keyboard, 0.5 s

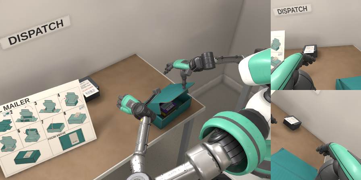R 197 926 1044, -16 98 8, -69 -17 71, 96, tips 15 -12 123, 21 106 124, 4 107 126, -12 107 122, -28 104 102. L 4 980 930, 16 82 55, 82 20 -54, 96, tips 15 12 123, 21 -106 124, 4 -107 126, -12 -107 121, -28 -104 102. Base. Camera 1137, 1 69 72, 100 -1 0

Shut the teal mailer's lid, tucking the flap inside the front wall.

L> w47 k10 e35 j14 little 0 -1 0
